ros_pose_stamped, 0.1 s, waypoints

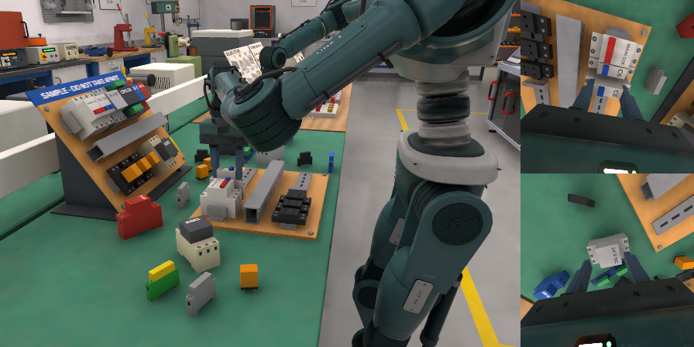R 393 -274 102, 0 0 -100, 41 91 0, 58. L 431 58 85, 0 1 -100, 100 -1 0, 44. Base. Camera 171 865 420, 21 -91 -37, -98 -22 0
right_pose: {position: {x: 0.3927, y: -0.2739, z: 0.1020}, orientation: {x: -0.209, y: -0.978, z: 0.001, w: 0.000}}
right_gripper: {position: 0.0581}
left_pose: {position: {x: 0.4309, y: 0.0584, z: 0.0846}, orientation: {x: -0.711, y: -0.704, z: -0.003, w: 0.004}}
left_gripper: {position: 0.0441}
base: {forward: 0.0000, left: 0.0000, turn_left: 0.000}

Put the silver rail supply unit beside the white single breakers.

right_pose: {position: {x: 0.3931, y: -0.2731, z: 0.0973}, orientation: {x: -0.213, y: -0.977, z: 0.001, w: 0.000}}
left_pose: {position: {x: 0.4302, y: 0.0601, z: 0.0825}, orientation: {x: -0.711, y: -0.703, z: -0.003, w: 0.004}}
left_gripper: {position: 0.0352}
base: {forward: 0.0002, left: 0.0003, turn_left: 0.000}
